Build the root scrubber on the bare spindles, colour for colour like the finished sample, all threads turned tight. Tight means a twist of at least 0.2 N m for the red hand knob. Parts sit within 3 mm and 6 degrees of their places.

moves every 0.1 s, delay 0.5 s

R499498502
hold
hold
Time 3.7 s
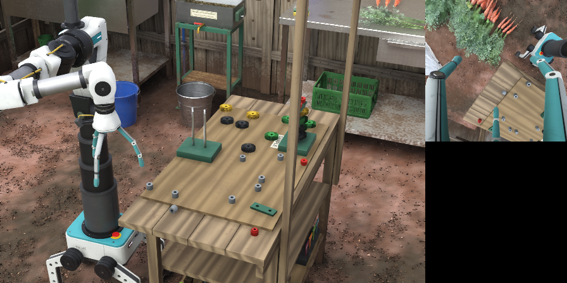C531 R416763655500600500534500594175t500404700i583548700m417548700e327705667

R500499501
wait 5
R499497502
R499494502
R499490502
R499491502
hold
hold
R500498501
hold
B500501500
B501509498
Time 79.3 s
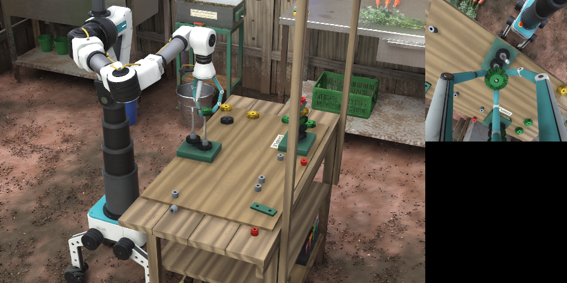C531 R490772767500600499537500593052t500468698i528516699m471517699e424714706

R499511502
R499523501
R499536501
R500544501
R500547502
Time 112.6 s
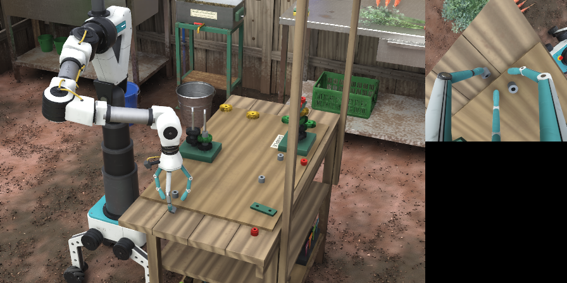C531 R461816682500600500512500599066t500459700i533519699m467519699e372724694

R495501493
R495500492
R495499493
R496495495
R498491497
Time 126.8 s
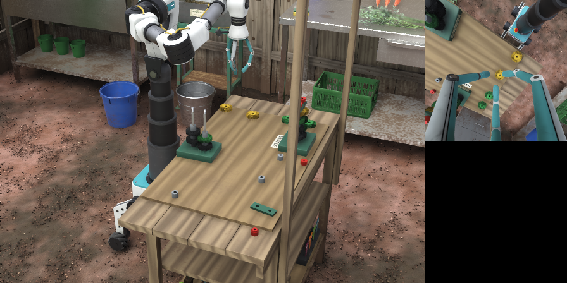C531 R525760837500600500537500593035t500476699i521512699m479512700e467707769

R549537500m499501500
R549536500
R550536499
R549536499e524514522
R549536499
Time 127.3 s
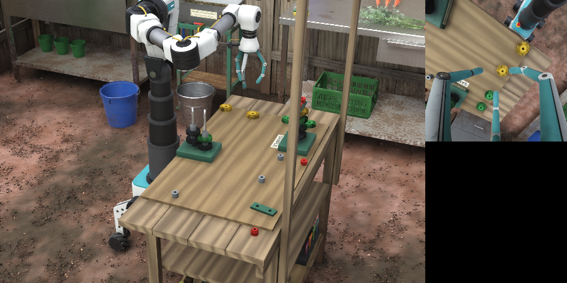C531 R538775837499600500537500593073t500457699i537522699m463521700e473715772

R548536499
R546535500
R542534500
R533527500
R523520500
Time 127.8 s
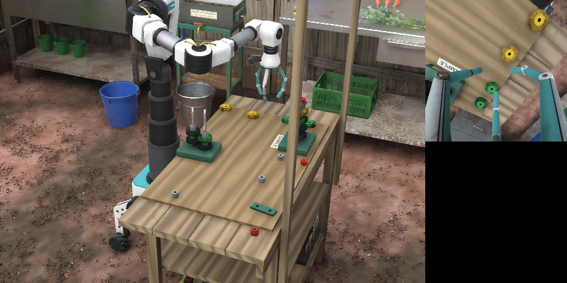C531 R560792836499600500537500593073t500457699i537521699m463522700e485723782

R511511500
R504504501
hold
hold
hold
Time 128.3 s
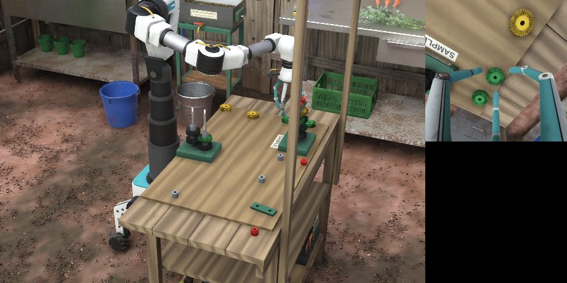C531 R579807835499600500537500593073t500457699i537521699m463522700e496729794

R500508502
R500516502
R500521502
R500519501
R500512501
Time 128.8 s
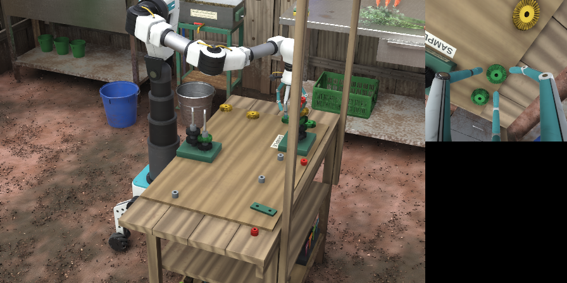C531 R581809834500600500537500593073t500457699i537521699m463522700e497731796

hold
hold
hold
Rt500503500i498499500m503499500
Rt500508500i493496500m507496500
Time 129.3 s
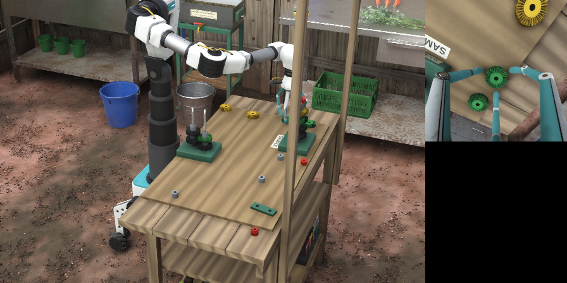C531 R581816835500600500537500593073t500457699i537521699m463522700e497734797

Rt500501500i498499500m502499500
Rt500510499i487493498m513492498
Rt500502500i498499500m502498500
Rt500504500i496498500m504498500
Rt500507499i491495498m510495498
Rt500519496i476486493m524486493
R499498501t500528491i464479486m536479486
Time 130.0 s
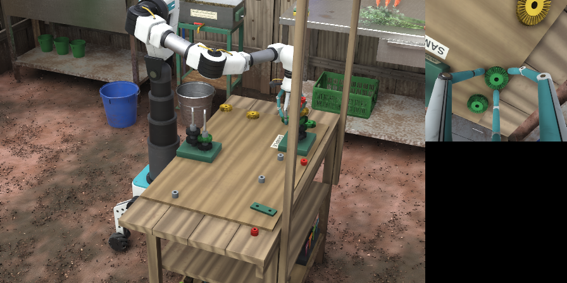C531 R581817834500600500537500593063t500462699i533519700m467519700e497735798

R496489499t500525493i467481489m532481488
R491478496t500521495i471483491m528483490e494488488
R481466488t500518496i474484492m526483491e487482477
R471459479t500517496i475485492m524484492e477479467
R462457473t500516497i477486493m523485493
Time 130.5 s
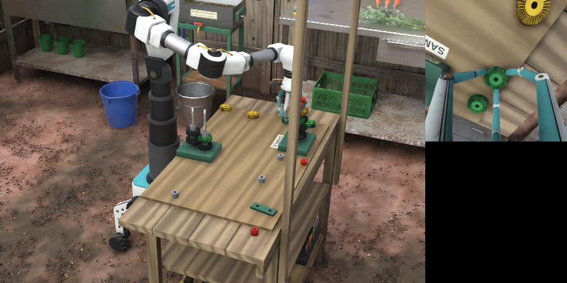C531 R581817834500600500537500593053t500466699i529517699m472516699e497735798

R458457469m523486493
R455461468t500516497
R454462467i478487493m522487493
R452465466
R452466466t500515497i478488494
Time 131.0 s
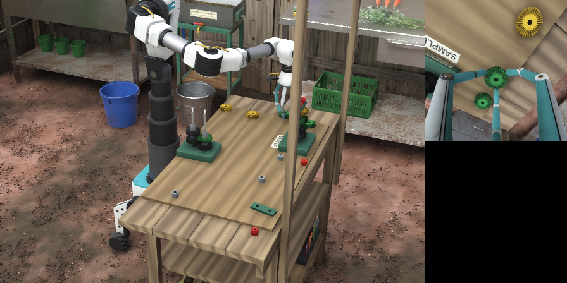C531 R577809832500600500537500593051t500468698i528517699m473516699e492730790

R452468465m521487494e451483471
R451469465e449484474
R450471465i479488494e448483477
R450471465
R450473464
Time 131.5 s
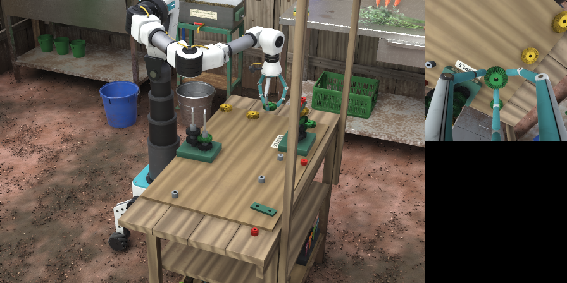C531 R556790816501600500537500593052t500467699i528516699m473516699e474722773

R450474463
R449476463
R449477463
R448480463
R447483463
